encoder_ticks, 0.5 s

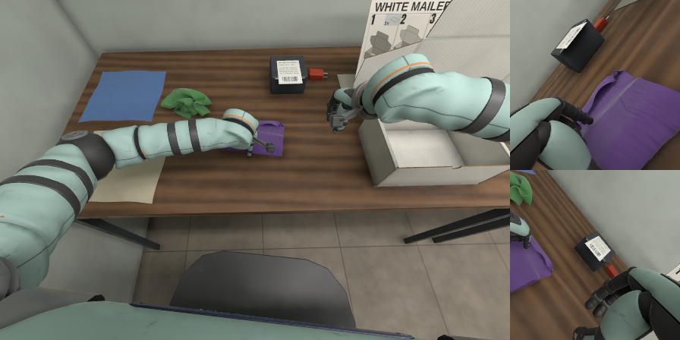R joints 70 62 -61 125 76 -91 96, 477 -136 173, 0 0 -100, 98 20 0, 23, tips 13 21 104, 18 57 106, 3 57 105. L joints 58 34 -67 98 48 -87 99, 522 60 16, 1 0 -100, -100 7 -1, 60, tips 12 10 103, 13 -88 104, 5 -37 62. Torso joints 239. Base. Head 6 54. Camera 131 7 565, 47 6 -88, 10 -100 -1
2846,2750,1349,3472,2913,1013,3141,23,13,21,104,18,57,106,3,57,105,2713,2440,1283,3158,2598,1061,3179,60,12,10,103,13,-88,104,5,-37,62,239,0,0,2048,2112,2666

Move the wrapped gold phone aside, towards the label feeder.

2846,2750,1349,3471,2913,1013,3141,23,13,21,104,17,57,105,3,56,105,2705,2435,1278,3147,2583,1075,3175,60,12,10,104,14,-89,104,5,-37,62,239,0,0,2048,2113,2666
